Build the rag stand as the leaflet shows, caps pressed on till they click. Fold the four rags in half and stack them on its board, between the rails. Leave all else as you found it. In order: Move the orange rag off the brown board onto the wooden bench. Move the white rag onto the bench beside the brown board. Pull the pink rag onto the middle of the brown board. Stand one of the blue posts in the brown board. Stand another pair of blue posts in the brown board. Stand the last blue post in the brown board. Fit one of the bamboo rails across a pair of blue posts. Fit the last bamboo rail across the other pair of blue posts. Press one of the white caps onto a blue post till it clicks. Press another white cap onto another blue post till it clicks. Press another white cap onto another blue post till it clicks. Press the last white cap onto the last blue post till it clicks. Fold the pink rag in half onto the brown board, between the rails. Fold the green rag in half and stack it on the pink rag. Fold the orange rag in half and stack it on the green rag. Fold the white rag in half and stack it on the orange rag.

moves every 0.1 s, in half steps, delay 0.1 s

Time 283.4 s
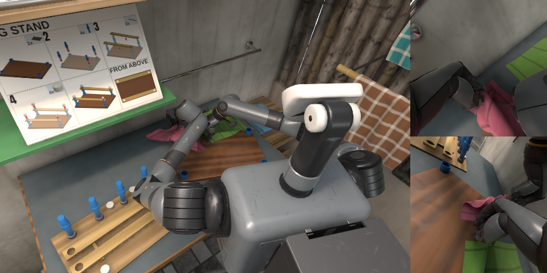C545 R515725466501600500402501482010t517533623i525559624m506560625r486560621e605661419 L483712476495600507554508416000t515468623i523454623m506454623r487452621e470684368

L503498518
Rt499503500 L503498518
Ri500504502 L503498518
hold
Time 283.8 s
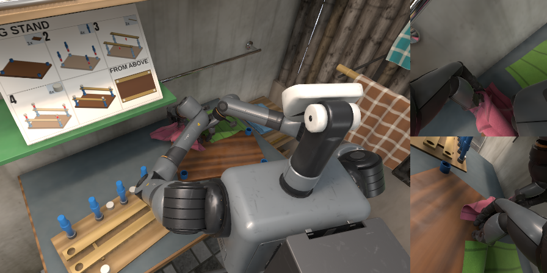C545 R515725466501600500402501482010t517533623i525559624m506560625r486560621e605661419 L484711479495600507554508416000t515468623i523454623m506454623r487452621e472683371

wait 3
Ri501506501
Rt499504500
hold
Rt499503499 L498504508
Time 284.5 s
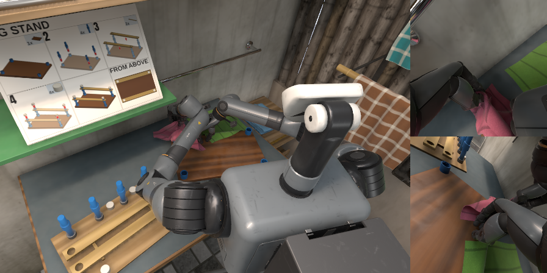C545 R515724466501600500402501482010t517534624i525560625m506560625r486560621e605661419 L484710480495600507554508416000t515468623i523454623m506454623r487452621e472682372

L499502510
L499498514
L501496514
L501498514
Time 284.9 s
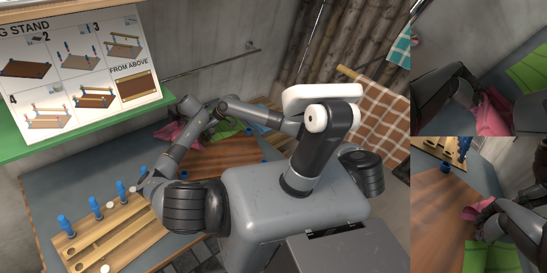C545 R515725466501600500402501482010t517533624i525560625m506560625r486560621e605661419 L484710480495600506554508416000t515468623i523454623m506454623r487452621e472682372

L501500512
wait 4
L501498512
L503496516
L503494518
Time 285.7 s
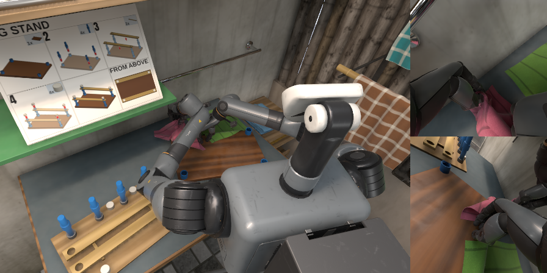C545 R515725466501600501402501482010t517533624i525560625m506560625r486560621e605661419 L485709481495600506554508416000t514468623i523455623m506454623r487452621e473681373

L503496516
L503496514
hold
Ri501506501
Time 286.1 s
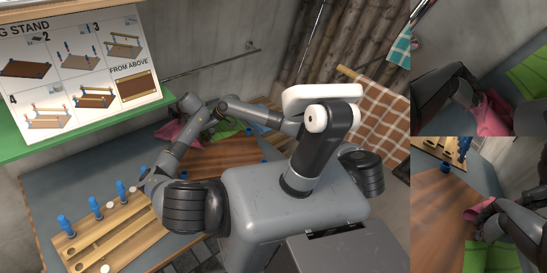C545 R515725466501600501402501482010t517533624i525560625m506560625r486560621e605661419 L485708482495600506554508416000t513468623i523455623m506454624r487452621e473681374

Lt507472489
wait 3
Rm500501500 L503496516
L505494518
Ri500504502 L505492520
L505492520m500508496
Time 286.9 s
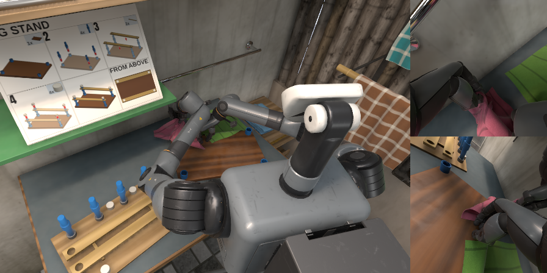C545 R515725466501600501402501482010t517534623i525561624m506560625r486560621e605661419 L485708483495600506554508416000t512468623i523456623m506454624r487452621e474680375

hold
L503494514
hold
hold
L503494516
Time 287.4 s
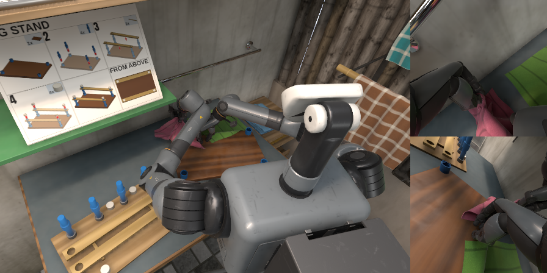C545 R515725466501600501402501482011t517533624i525559625m506560625r486560621e605661419 L485707483495600506554508416000t510469623i523458622m506454624r487452621e474680376

Ri501506501 L505490520
L507488522t510471489
L505490522t510471489
L505490518
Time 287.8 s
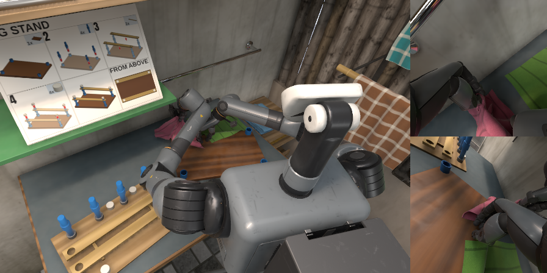C545 R515725466501600501402501482010t517534623i525560624m506560625r486560621e605661419 L486707485495600505554507416000t509469623i523459621m506454624r487452621e475679377

hold
Li499509495
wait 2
L505492516
Rt499503500 L505488520
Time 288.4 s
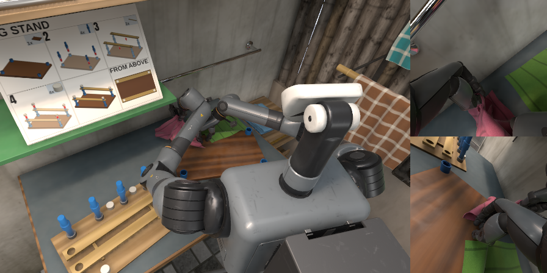C545 R515725466501600501402501482010t517534623i525560624m506560625r486560621e605661419 L486706485495600506554507416000t509469622i523460621m506453624r487452621e475678377

L507486522
L507488520
Ri500504502 L505490518
hold
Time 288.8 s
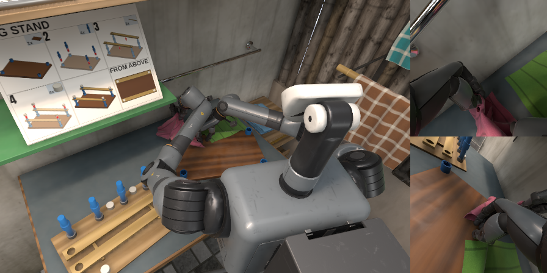C545 R515725466501600501402501482010t517534624i525561625m506560625r486560621e605661419 L486706486495600505554507416000t508469622i523460621m506453625r487452621e476678378

Rt500502500
hold
Rt500503499
hold
L505488518
L507486520
L509484523
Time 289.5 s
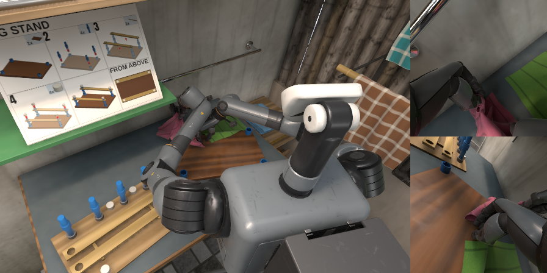C545 R515724466501600501402501482010t516533624i525559625m506560625r486560621e605661419 L486705487495600505554507416000t508469622i523460621m506453625r487452621e476677379

Ri501506501 L509484523
hold
hold
Rt501503499
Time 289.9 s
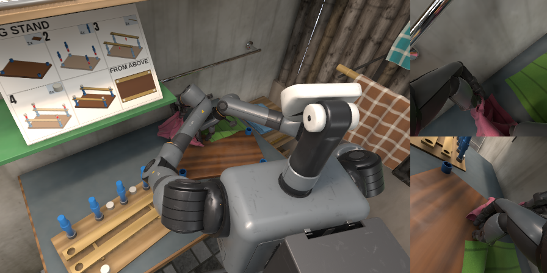C545 R515725467500600501402501482010t516534624i525560625m506560625r486560621e605661419 L487705488495600505554507416000t508469622i523461620m506453625r487452621e476676380

hold
hold
Rt502503500
Rt503503500
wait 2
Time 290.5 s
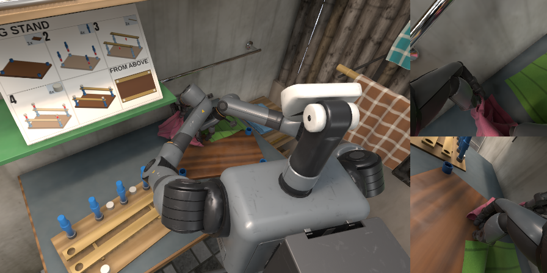C545 R515725467500600501402501482011t515534623i525561625m506561625r486560621e605661419 L487704488495600505554507416000t508469622i523461620m506453625r487452621e476676380

hold
Rt504503500
R502532494i500504501
R502534494
R502536494t505502500
R502538494
hold
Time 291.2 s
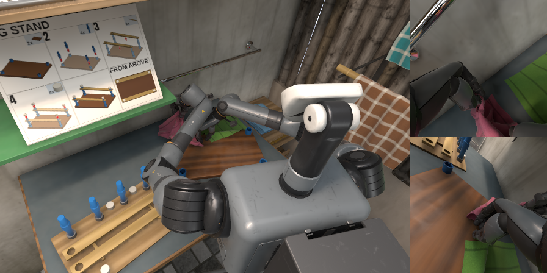C545 R515725467501600502402501482010t515534624i525561625m506561625r486560621e605661419 L487704488495600506554507416000t508468622i523461620m506453625r487452621e477676380

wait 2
R504540494t506502500 L503486514
Ri500503502 L503482512
L503480512
Ri500503501 L503480514
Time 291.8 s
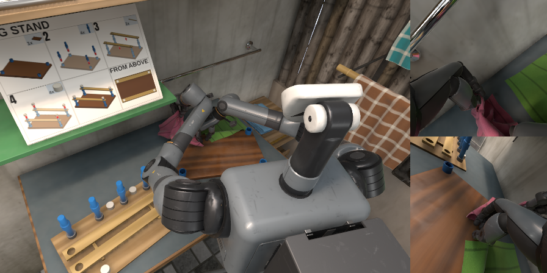C545 R515725467501600502402501482011t516533624i525560625m506561625r486560621e604660419 L487703488495600506554507416000t508468622i523461620m506453625r487452621e476676380

Rt507503499 L505482514
Ri500505501
hold
hold
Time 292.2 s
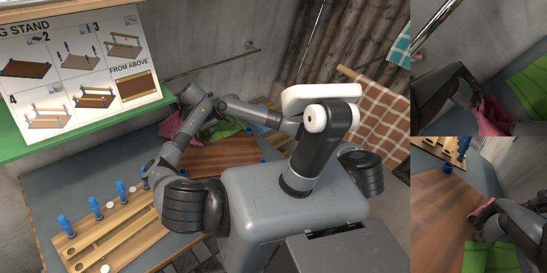C545 R514725467500600501402501482011t516532623i525559624m506561625r486560621e604661419 L487702487495600505554507416000t508469622i523461620m506453625r487452621e476676380

hold
Rt508504500i500505501 L505482516
Rt508505500 L505478514
L507474514
Ri500505502 L505474514
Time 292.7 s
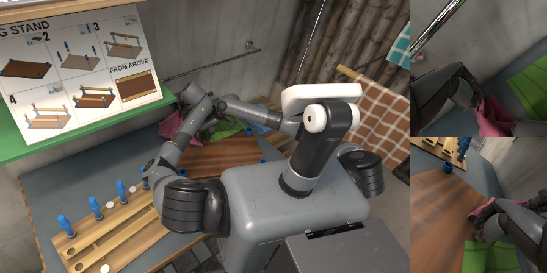C545 R515725467501600502402501482011t516533623i525560624m506561625r486560621e604661419 L487701487495600505554507416000t508469622i523461620m506453625r487452621e476676380

Rt508504500
Rt509504500
hold
hold
